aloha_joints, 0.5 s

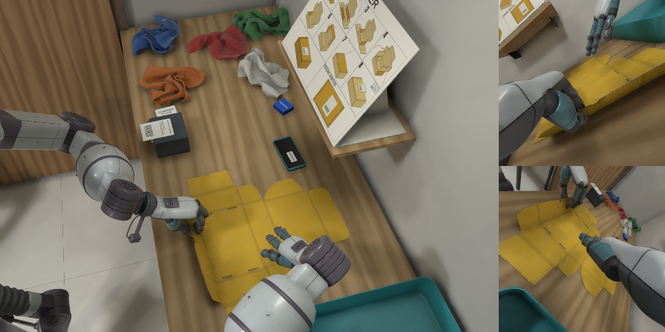R joints 85 34 -49 76 86 -85 -75, 821 -178 88, 18 -6 -98, -22 97 -10, 35, tips 72 128 92, 38 178 119, 6 190 126. L joints 56 36 -58 133 -2 -93 66, 588 51 44, 23 1 -97, -97 -4 -23, 0, tips 21 -48 152, 28 -66 154, 6 -67 154. Torso joints 444. Base. Camera 549 -699 1239, 16 61 -78, 96 -26 0
[0.974, 0.622, -1.010, 2.314, -0.032, -1.630, 1.152, 0.00, 0.021, -0.048, 0.152, 0.028, -0.066, 0.154, 0.006, -0.067, 0.154, 1.475, 0.593, -0.859, 1.330, 1.504, -1.486, -1.314, 0.29, 0.072, 0.128, 0.092, 0.038, 0.178, 0.119, 0.006, 0.190, 0.126, 0.444, 0.000, 0.000, 0.000]

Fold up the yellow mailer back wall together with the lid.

[0.974, 0.622, -1.009, 2.312, -0.028, -1.630, 1.152, 0.00, 0.025, -0.076, 0.139, 0.029, -0.047, 0.145, 0.007, -0.056, 0.149, 1.464, 0.494, -0.922, 1.243, 1.403, -1.418, -1.543, 0.29, 0.072, 0.128, 0.092, 0.038, 0.177, 0.119, 0.006, 0.189, 0.126, 0.444, 0.000, 0.000, 0.000]
